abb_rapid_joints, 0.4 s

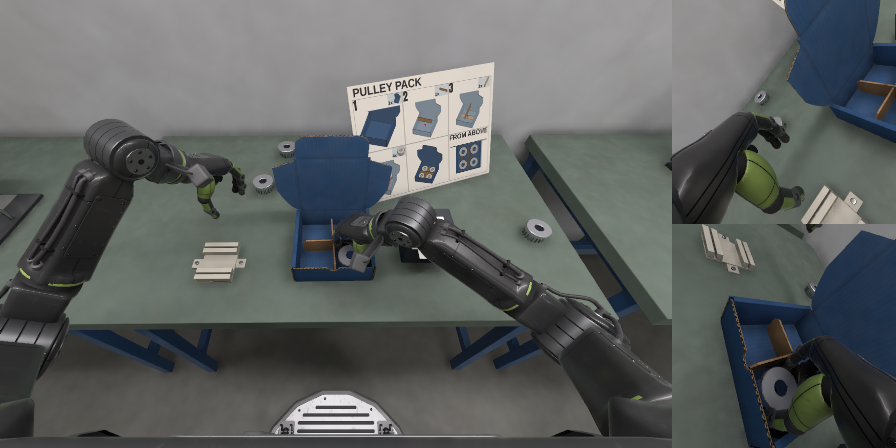R joints 37 28 -52 112 39 -73 14, 438 -33 37, 0 0 -100, 70 71 0, 35, tips 16 13 124, 16 79 125, 6 45 63, -10 43 56, -22 42 51. L joints 37 42 -22 112 51 -88 12, 498 229 153, 0 0 -100, -92 40 0, 60, tips 14 -10 124, 24 -84 125, 7 -85 125, -10 -40 66, -22 -39 60. Torso joints 437. Base. Head 0 52. Camera 99 1 580, 62 0 -78, 0 -100 0
T_ROB_R: MoveAbsJ [36.7,28.3,-52.3,111.5,39.0,-72.7,14.5], vmax, fine, tool0;
T_ROB_R: g_MoveTo 34.7;
T_ROB_R: Set_thumb [15.6,12.6,124.3];
T_ROB_R: Set_index [15.6,79.5,125.2];
T_ROB_R: Set_middle [6.1,45.3,62.9];
T_ROB_R: Set_ring [-10.4,43.1,55.8];
T_ROB_R: Set_little [-21.9,41.7,51.1];
T_ROB_L: MoveAbsJ [36.8,41.6,-21.8,112.4,51.4,-87.8,11.9], vmax, fine, tool0;
T_ROB_L: g_MoveTo 59.8;
T_ROB_L: Set_thumb [14.5,-9.7,123.9];
T_ROB_L: Set_index [24.1,-84.4,125.0];
T_ROB_L: Set_middle [6.6,-84.6,124.9];
T_ROB_L: Set_ring [-9.9,-40.4,66.2];
T_ROB_L: Set_little [-21.5,-38.6,59.6];
Set_torso [437.4];
Set_base [0.0,0.0,0.0];
Set_head [0.0,51.6];

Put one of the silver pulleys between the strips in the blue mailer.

T_ROB_R: MoveAbsJ [36.4,28.3,-52.5,111.2,38.6,-72.2,14.3], vmax, fine, tool0;
T_ROB_R: g_MoveTo 19.5;
T_ROB_R: Set_thumb [16.3,26.8,122.7];
T_ROB_R: Set_index [16.3,66.2,123.3];
T_ROB_R: Set_middle [6.1,44.5,62.5];
T_ROB_R: Set_ring [-10.1,42.5,55.9];
T_ROB_R: Set_little [-21.2,40.9,51.8];
T_ROB_L: Set_thumb [14.6,-9.8,123.9];
T_ROB_L: Set_index [24.0,-84.1,125.0];
T_ROB_L: Set_middle [6.6,-84.8,124.9];
T_ROB_L: Set_ring [-9.9,-40.6,66.0];
T_ROB_L: Set_little [-21.1,-39.1,59.2];
